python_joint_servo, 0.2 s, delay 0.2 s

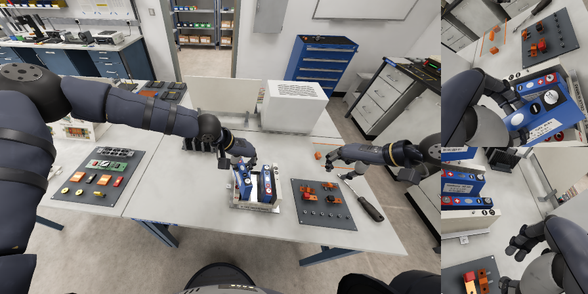R joints 110 104 -112 122 97 -55 -21, 392 -400 243, 0 0 -100, 82 57 0, 27, tips 15 26 124, 24 68 125, 6 68 125, -10 40 66, -21 39 60. L joints 105 15 -117 104 93 -27 9, 441 -97 220, 1 -3 -100, -18 98 -3, 21, tips 15 -29 124, 24 -65 126, 6 -65 125, -10 -42 56, -22 -42 51. Torso joints 865. Base. Camera 130 -5 675, 67 -4 -74, -5 -100 0
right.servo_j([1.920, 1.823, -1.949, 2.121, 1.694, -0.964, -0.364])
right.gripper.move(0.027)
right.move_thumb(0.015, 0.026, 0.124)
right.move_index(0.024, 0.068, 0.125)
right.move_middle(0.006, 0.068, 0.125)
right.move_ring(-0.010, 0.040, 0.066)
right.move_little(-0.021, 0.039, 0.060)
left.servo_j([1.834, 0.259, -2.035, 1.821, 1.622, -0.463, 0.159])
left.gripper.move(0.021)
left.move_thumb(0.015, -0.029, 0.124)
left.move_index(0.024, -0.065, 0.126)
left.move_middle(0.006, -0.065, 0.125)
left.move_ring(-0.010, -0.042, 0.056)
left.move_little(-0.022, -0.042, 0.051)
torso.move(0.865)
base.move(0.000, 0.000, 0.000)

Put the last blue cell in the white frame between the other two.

right.servo_j([1.919, 1.827, -1.950, 2.123, 1.694, -0.964, -0.366])
right.gripper.move(0.028)
right.move_thumb(0.015, 0.025, 0.124)
left.servo_j([1.703, 0.178, -1.884, 1.623, 1.851, -0.616, -0.252])
left.gripper.move(0.007)
left.move_thumb(0.018, -0.054, 0.115)
left.move_index(0.022, -0.050, 0.121)
left.move_middle(0.005, -0.054, 0.120)
